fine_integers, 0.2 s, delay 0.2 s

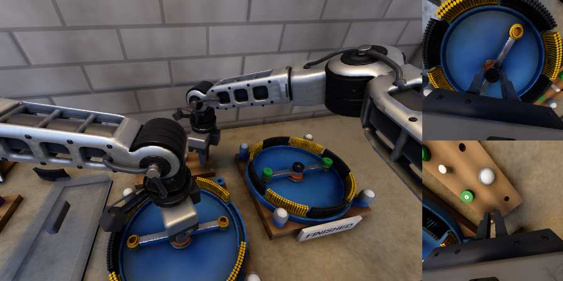R 519 -77 52, 0 0 -100, 87 -48 0, 11. L 306 11 88, 0 0 -100, 97 26 0, 35. Base. Camera 124 -17 447, 76 -16 -63, -20 -98 0
51921,-7684,5194,27057,15935,55,1079,30628,1121,8759,-19110,-24932,-66,3484,0,0,0

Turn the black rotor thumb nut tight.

51940,-7698,5227,27058,15935,55,802,30631,1108,8755,-5404,-30978,20,3484,-3,-6,3
